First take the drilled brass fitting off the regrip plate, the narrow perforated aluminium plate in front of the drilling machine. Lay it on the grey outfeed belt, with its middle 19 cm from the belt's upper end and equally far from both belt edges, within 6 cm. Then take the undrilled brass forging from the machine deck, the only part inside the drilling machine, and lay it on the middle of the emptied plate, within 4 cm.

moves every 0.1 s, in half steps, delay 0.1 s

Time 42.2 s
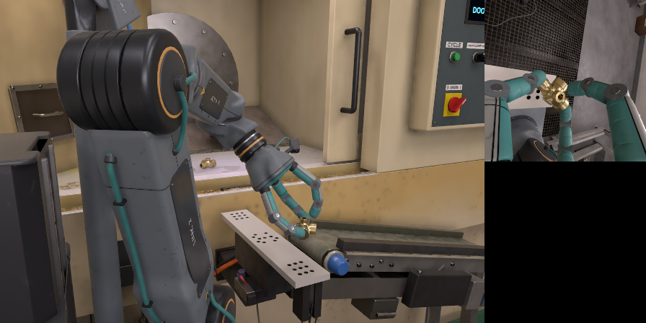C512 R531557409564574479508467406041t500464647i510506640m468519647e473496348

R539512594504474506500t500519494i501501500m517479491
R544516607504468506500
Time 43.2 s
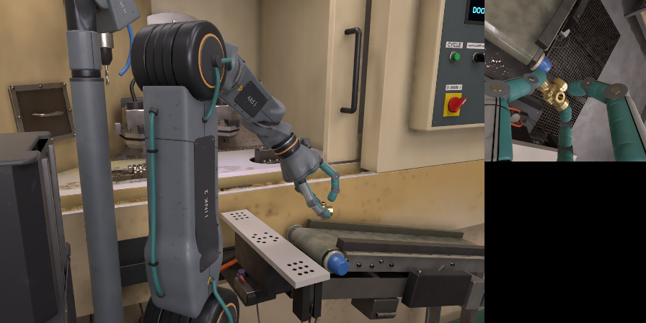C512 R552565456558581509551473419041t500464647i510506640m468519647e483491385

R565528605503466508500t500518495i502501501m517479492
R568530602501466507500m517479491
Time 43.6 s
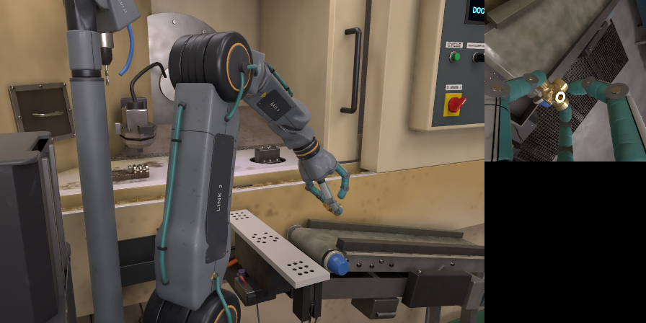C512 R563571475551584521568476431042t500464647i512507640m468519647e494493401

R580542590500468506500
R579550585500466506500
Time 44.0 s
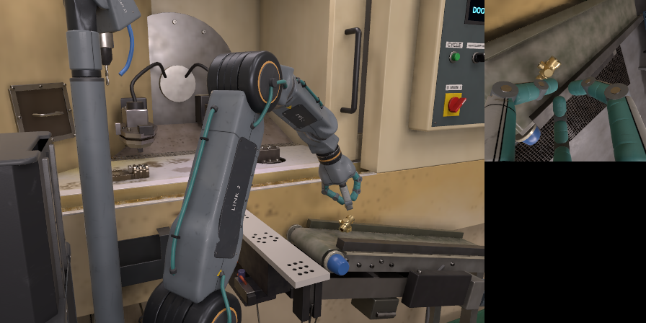C512 R577579491542586529581479446016t500482641i512507641m484500639e508501415

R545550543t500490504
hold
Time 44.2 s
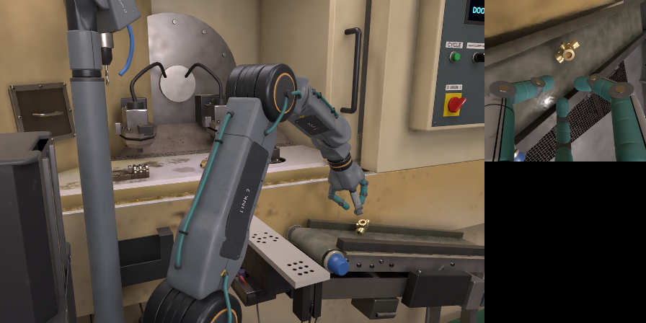C512 R583586497538587532586480453041t500470646i524514646m476513646e513505420

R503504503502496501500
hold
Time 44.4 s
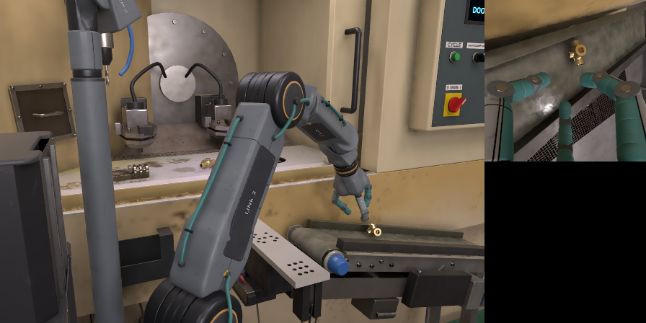C512 R584587498537587533587480454045t500469647i527515646m473515647e514505420

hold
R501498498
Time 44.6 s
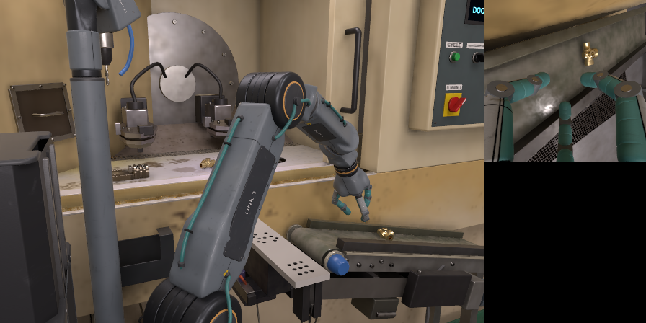C512 R584588498537587533587480455046t500469647i527516646m473515647e514505420

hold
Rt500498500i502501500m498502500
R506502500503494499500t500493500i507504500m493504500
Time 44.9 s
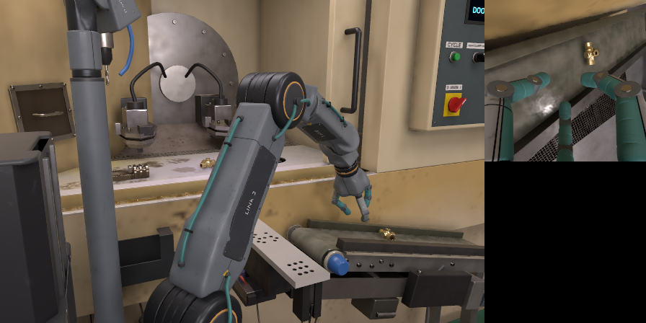C512 R584587498537587534587480455046t500469647i527516646m473515647e514505420

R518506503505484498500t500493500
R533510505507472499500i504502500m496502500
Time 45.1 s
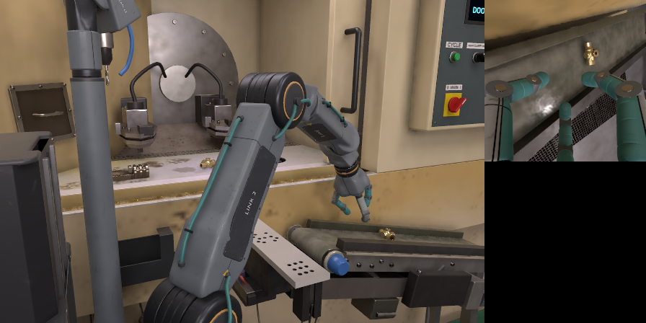C512 R585588499536586535588480457055t500464647i531518646m469518647e515506420

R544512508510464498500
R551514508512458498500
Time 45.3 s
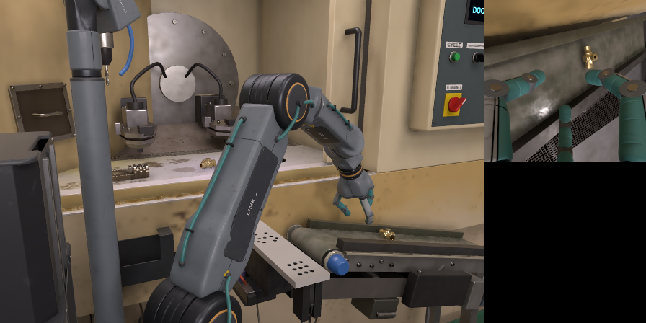C512 R588589499533585540591481464060t500462647i533519646m467519647e518507420

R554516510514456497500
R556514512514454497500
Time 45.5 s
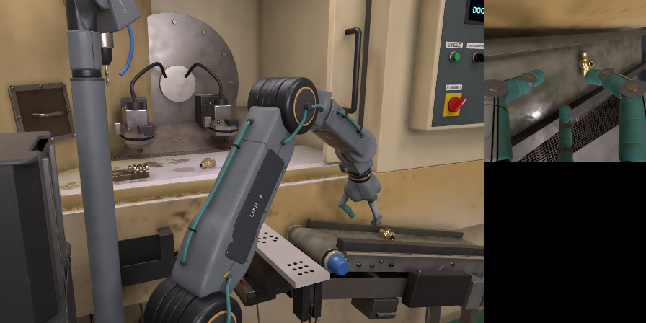C512 R592590500528584547595481476060t500462647i533519646m467519647e523510420

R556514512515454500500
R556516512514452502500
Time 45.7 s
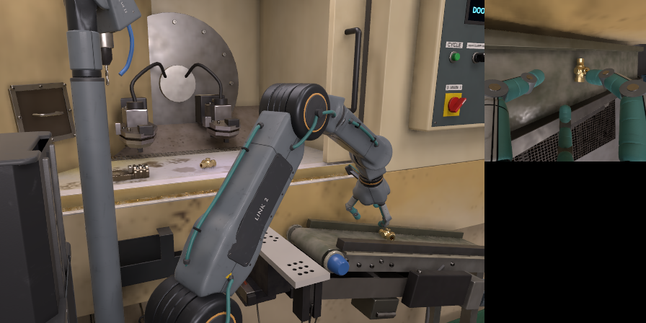C512 R597592502522582553598482488060t500462647i533519646m467519647e529513420

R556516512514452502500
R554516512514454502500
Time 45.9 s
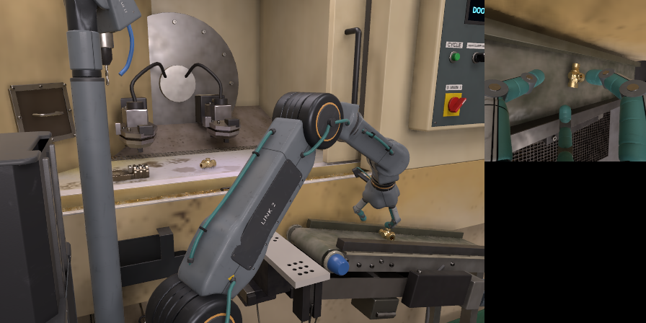C512 R602593503513580559598483502060t500462647i533519646m467519647e536519421

R554516512514454504500
R552514511513458505500
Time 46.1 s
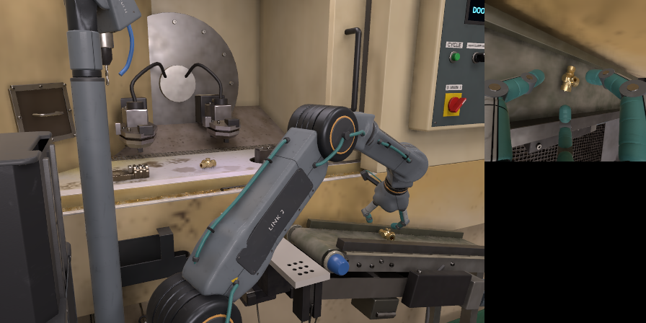C512 R606595504504577563597483515060t500462647i533519646m467519647e544526422

R547514511510460506500
R539510510510466506500
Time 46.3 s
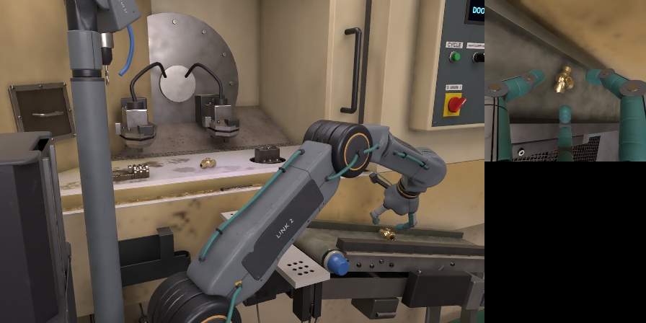C512 R611596506494575566595484527060t500462647i533519646m467519647e551535424

R532510507508474506500
R519506501506482502500
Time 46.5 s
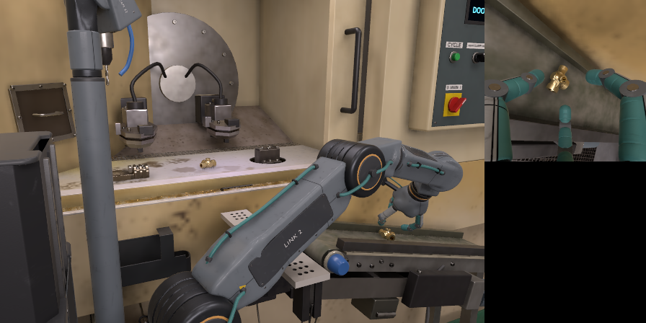C512 R614597507486573567592485536060t500462647i533519646m467519647e557545425

R509502499
hold
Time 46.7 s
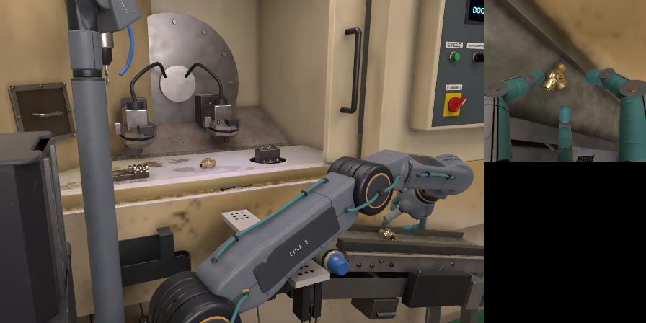C512 R616598507482572567590485541060t500462647i533519646m467519647e559550425

hold
hold
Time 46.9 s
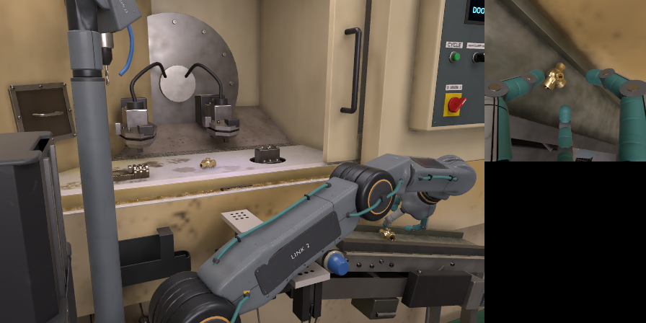C512 R616598507481572567590485541060t500462647i533519646m467519647e559550425

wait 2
R496496498
hold
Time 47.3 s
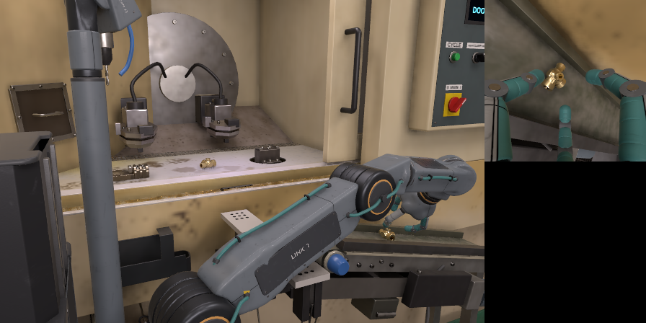C512 R616598507481572567590485541060t500462647i533519646m467519647e559550425

hold
R499496497
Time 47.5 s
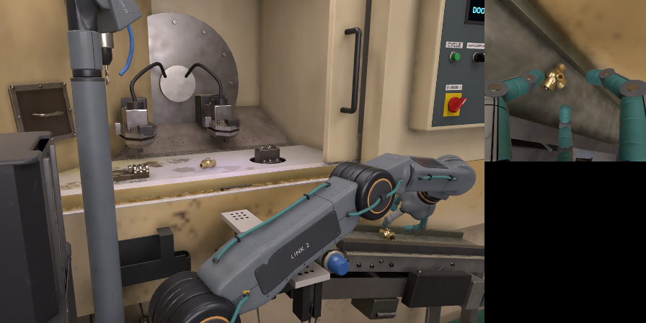C512 R616598507481572567590485541060t500462647i533519646m467519647e559549425

R499496497
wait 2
R497510507
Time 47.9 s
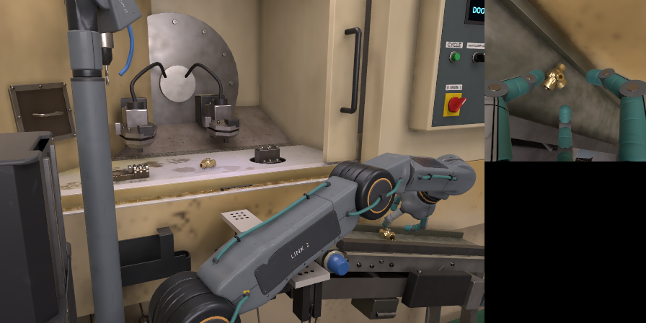C512 R616598507481572567590485541060t500462647i533519646m467519647e559549425

R494526519
R493540527500502500500
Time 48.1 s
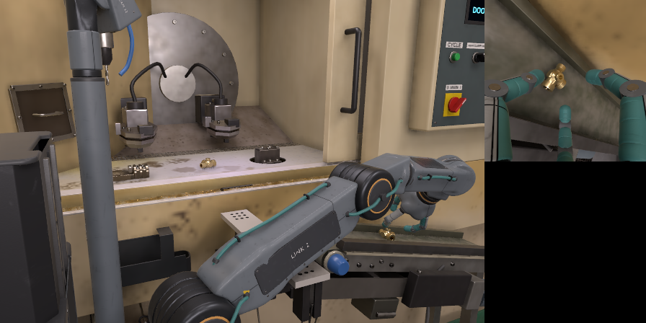C512 R615600508481572567590485541060t500462647i533519646m467519647e559550426

R492542529
R490544528
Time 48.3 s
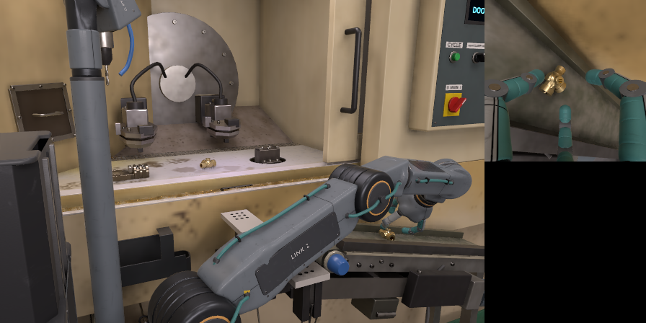C512 R615602510482572567590484541060t500462647i533519646m467519647e559551427

R500498500500500500500
hold
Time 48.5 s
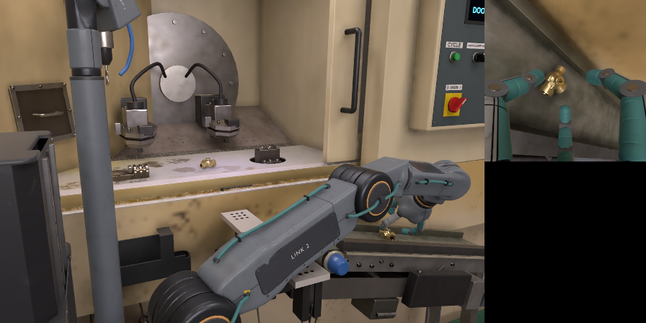C512 R615602510482572567590484540060t500462647i533519646m467519647e559551427

hold
hold
